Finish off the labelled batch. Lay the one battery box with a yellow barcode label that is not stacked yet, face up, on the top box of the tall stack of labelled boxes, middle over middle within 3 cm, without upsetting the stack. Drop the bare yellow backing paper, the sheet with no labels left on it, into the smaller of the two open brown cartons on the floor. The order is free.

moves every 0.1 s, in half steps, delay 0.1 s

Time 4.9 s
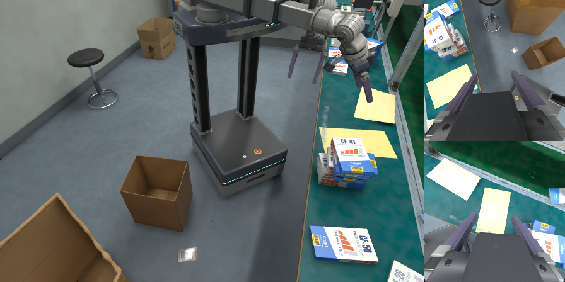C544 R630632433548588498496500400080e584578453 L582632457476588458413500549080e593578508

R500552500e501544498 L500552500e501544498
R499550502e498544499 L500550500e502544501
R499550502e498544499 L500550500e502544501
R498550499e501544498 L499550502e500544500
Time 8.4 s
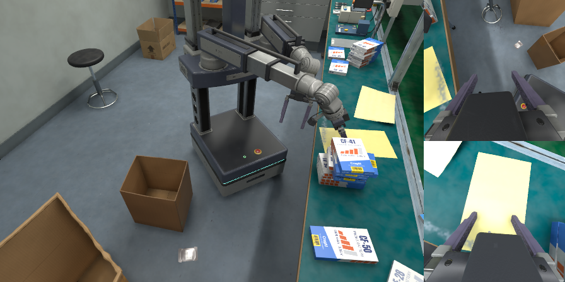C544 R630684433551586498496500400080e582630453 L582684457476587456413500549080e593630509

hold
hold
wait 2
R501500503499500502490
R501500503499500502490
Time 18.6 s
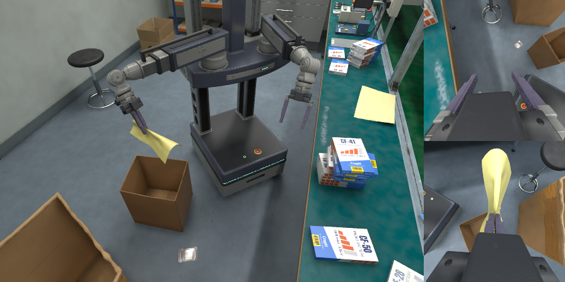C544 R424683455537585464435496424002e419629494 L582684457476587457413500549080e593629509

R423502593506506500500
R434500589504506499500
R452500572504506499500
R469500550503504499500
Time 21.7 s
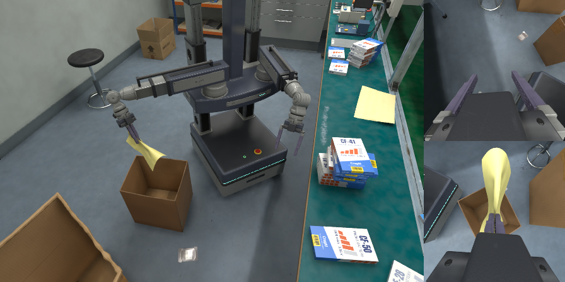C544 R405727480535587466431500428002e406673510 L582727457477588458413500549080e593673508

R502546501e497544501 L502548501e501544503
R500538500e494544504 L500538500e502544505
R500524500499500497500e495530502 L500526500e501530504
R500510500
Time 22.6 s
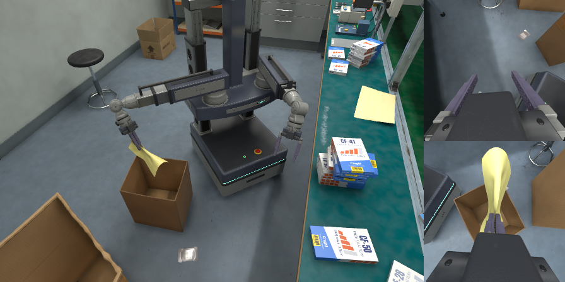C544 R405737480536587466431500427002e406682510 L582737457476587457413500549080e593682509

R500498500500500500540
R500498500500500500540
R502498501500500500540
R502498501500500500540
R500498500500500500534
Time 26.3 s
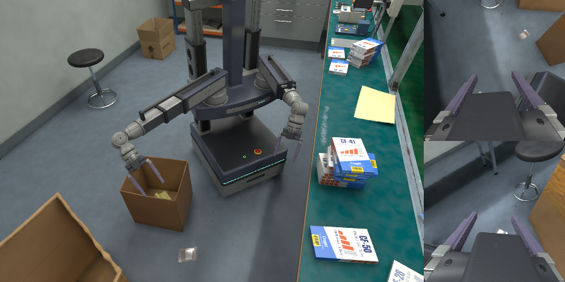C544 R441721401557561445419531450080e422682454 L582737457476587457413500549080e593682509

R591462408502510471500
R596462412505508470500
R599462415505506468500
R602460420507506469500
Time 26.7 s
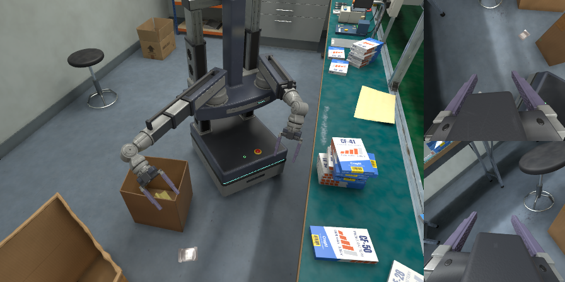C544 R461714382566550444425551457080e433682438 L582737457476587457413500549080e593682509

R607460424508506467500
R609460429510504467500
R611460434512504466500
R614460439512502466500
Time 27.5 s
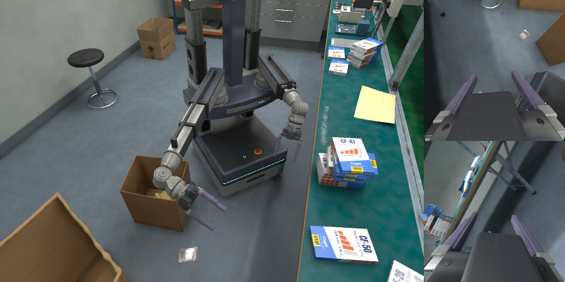C544 R510698354582525448458587475080e466682411 L582737457476587457413500549080e593682509

R624460462521498467500
R624460469522496468500
R625460471523496466500
R625462473522496468500
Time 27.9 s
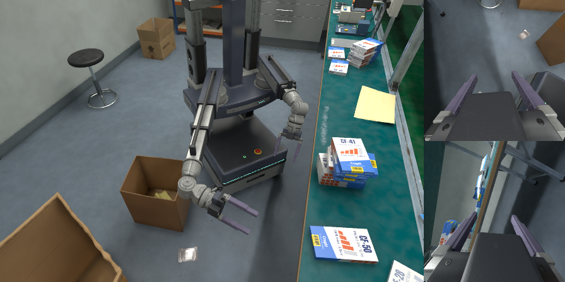C544 R537690347588512453481598490080e485682401 L583737457476587457413500549080e593682509

R625466473521496472500
R618476469515496482500
R610488461508498490500
R595494460
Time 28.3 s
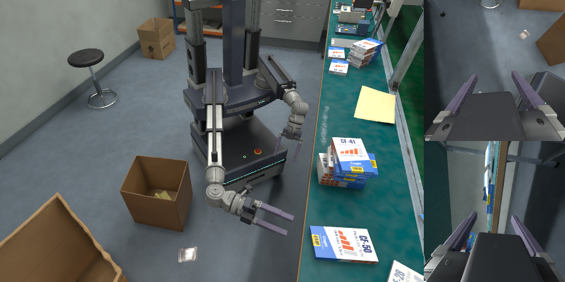C544 R563686340590505457496600502080e506682392 L583737457476587457413500549080e593682509

R580496463
R573496465
R573498465
R564498470
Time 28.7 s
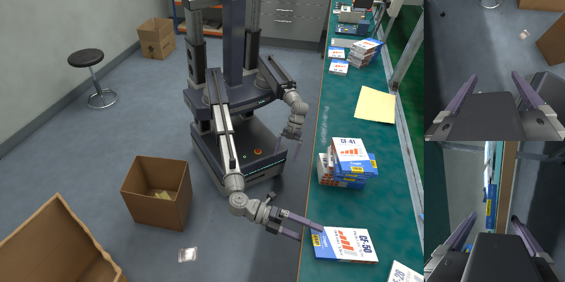C544 R580685332590504457496600502080e521682384 L583737457476587457413500549080e593682509

R551498476
R528498489
R510498497
hold
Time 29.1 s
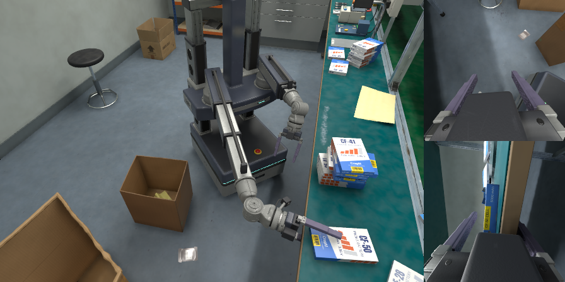C544 R587685329590505456496600502080e527682381 L583737457476587457413500549080e593682509

hold
hold
hold
R499496502
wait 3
R497516501504500508500
R495530502506500513500
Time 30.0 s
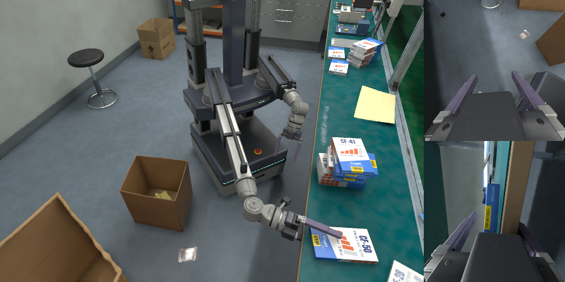C544 R587686329590505457496600502080e527682381 L583737457476587457413500549080e593682509

R495528502506500513500
R492516504504500508500
R475508510
R456502516
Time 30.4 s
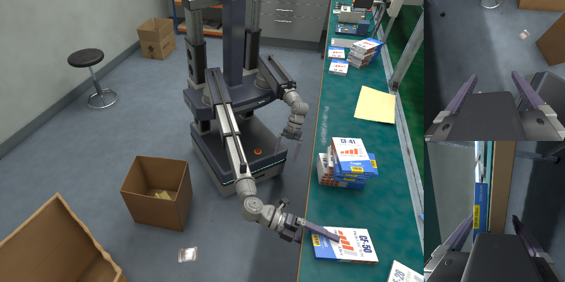C544 R585691329589513457488599506080e525682382 L583737457476587457413500549080e593682509

R444502520 L500500500
R439502520
R441502521
R444500520
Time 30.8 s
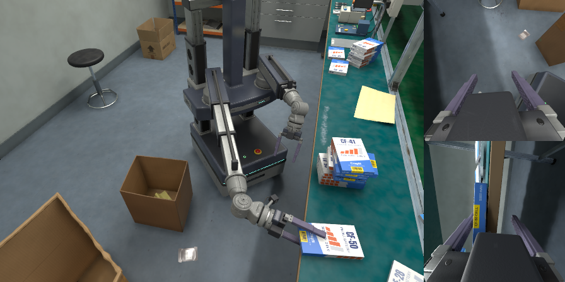C544 R574691333589513457488599506080e515682386 L583737457476587457413500549080e593682509

R465490513497500497500
R485478505495500492500
R493472506495502490500
R487470512496506488500
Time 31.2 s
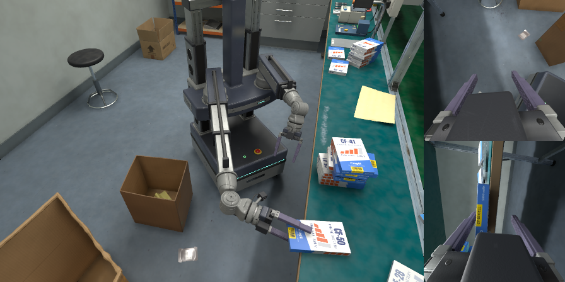C544 R568688335590509457492600503080e511682388 L583737457476587457413500549080e593682509

R481470517493506489500
R482474515493506489500
R490484509
R496492505499502497500
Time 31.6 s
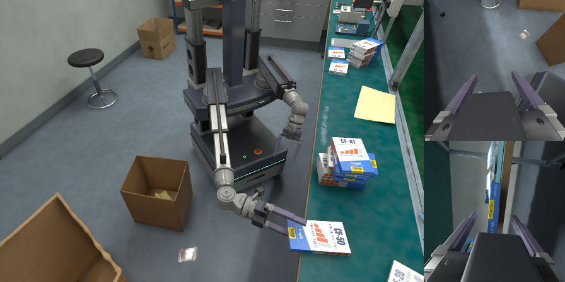C544 R565683338588500452500600500080e509683393 L583737457476587457413500549080e593683509

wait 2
R502498501500500500460
R502498501500500500460
R502498501500500500460
hold
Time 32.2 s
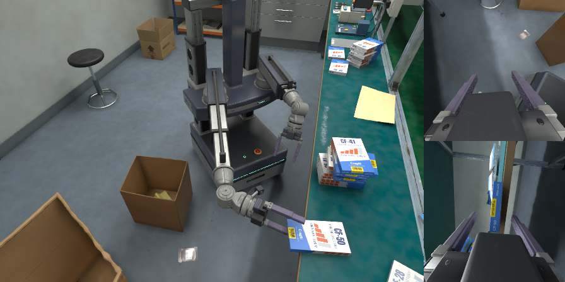C544 R565683339588500452500600500080e509683394 L583737457476587456413500549080e593683509

hold
R500496500500500500460
R500496500500500500460
R499498502500500500460
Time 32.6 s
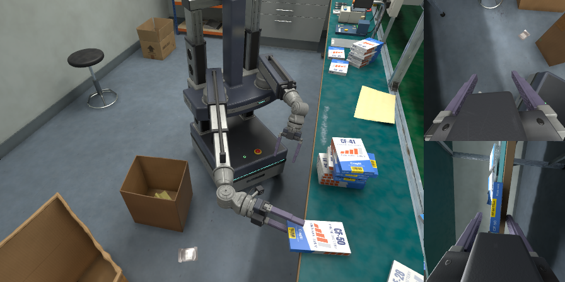C544 R565683338588500452500600500047e509683394 L583737457476587456413500549080e593683509

R501498503500500500467
hold
hold
R500498500
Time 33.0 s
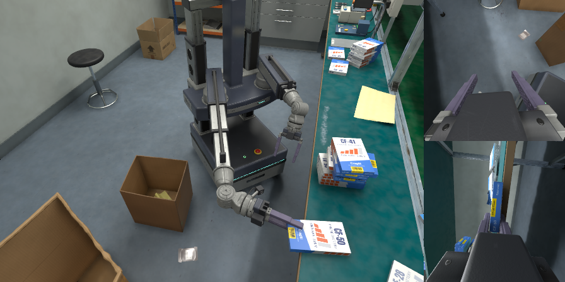C544 R565683339588500452500600500018e509683394 L583737457476587457413500549080e593683509

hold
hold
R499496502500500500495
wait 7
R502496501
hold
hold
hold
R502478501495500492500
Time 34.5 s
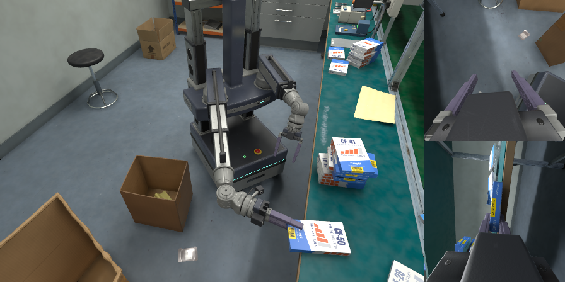C544 R565683339588500452500600500017e509683394 L583737457476587457413500549080e593683509

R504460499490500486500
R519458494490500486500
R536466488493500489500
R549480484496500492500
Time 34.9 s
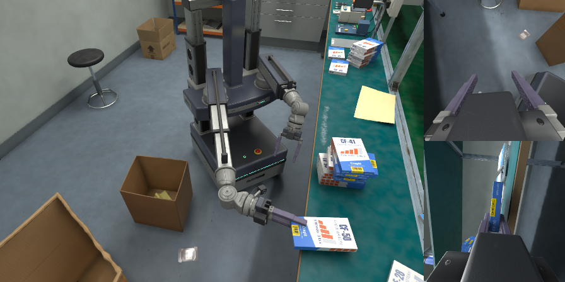C544 R569676337587489452510599494020e513683392 L583737457476587457413500549080e593683509

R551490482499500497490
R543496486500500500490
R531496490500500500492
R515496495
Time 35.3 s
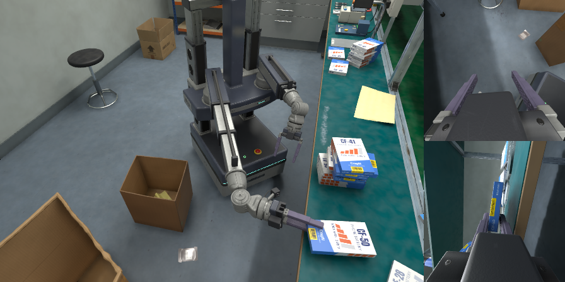C544 R578675334587488452511599494025e520683389 L583737457476587457413500549080e593683509

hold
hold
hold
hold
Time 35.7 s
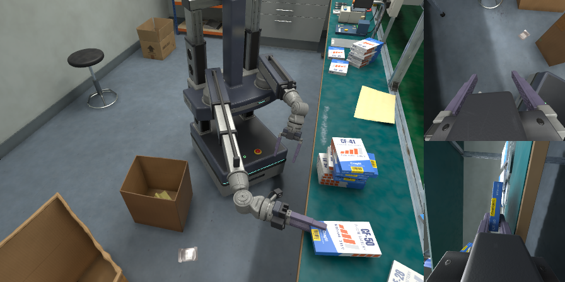C544 R578675334587488453511599494018e521683388 L583737457476587457413500549080e593683509

hold
R501492503 L500494500
R501484503500500500495e500486500 L500484500e500486500
R502470501e500474500 L499472502e500474500
R500458500e500464500 L499458502e501464503
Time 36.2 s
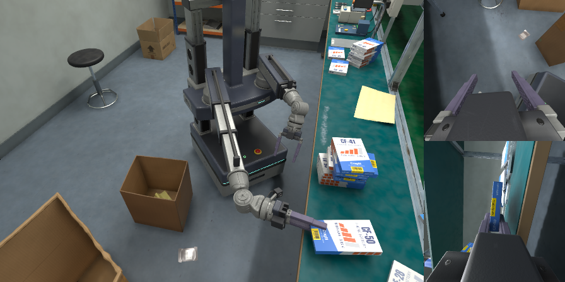C544 R578673334587488453511599494018e521680388 L583735457476587457413500549080e593680509

R499446502e500456500 L500448500e502456505
R499436502e500454500 L502438501e504454508
R500440500e500456500 L502440501e504456508
R502446501e500456500 L499444502e501456503
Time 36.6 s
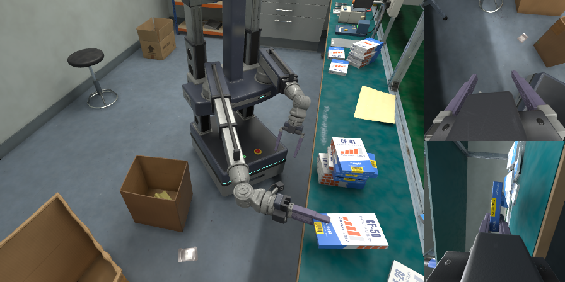C544 R578663334587486453512599493017e521670388 L583725457475586455413500549080e593670510

R501448503e500456500 L500446500e500456500
R499446502e500456500 L500444500e499456502
R500446500e500456500 L500444500e501456503
R500448500e500456500 L499446502e499456502
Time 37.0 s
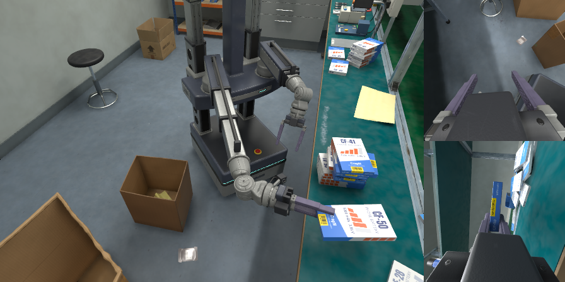C544 R578653334587486453512599493017e521660388 L583715457475586455413500549080e593660510

R501448503e500456500 L499446502e500456500
R501448503e500456500 L500446500e502456501
R500452500e500456500 L502450501e501456498
R500462500e500458500 L502460501e498458493
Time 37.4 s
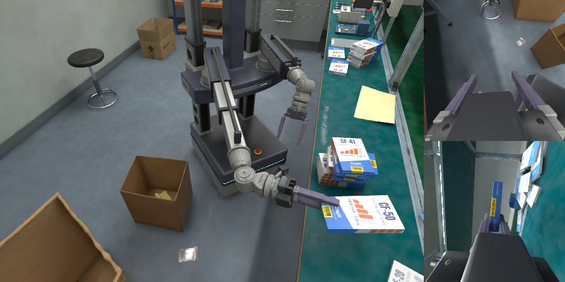C544 R578643334587486453512599493017e521650388 L582705457475586455413500549080e593650509

R499476502e499474502 L500474500e498474495
hold
L499500502
hold
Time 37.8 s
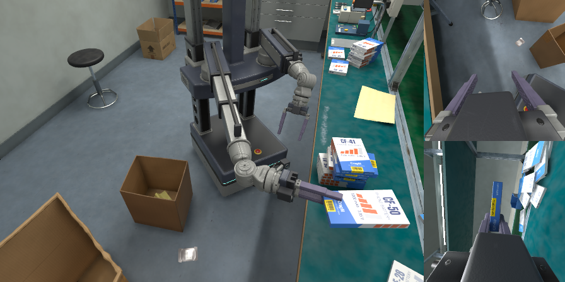C544 R578639334587488453510599494017e521646388 L583701457476587457413500549080e593646509

hold
R508496520500496500500
R515498542500492500500
R523500566499488502500
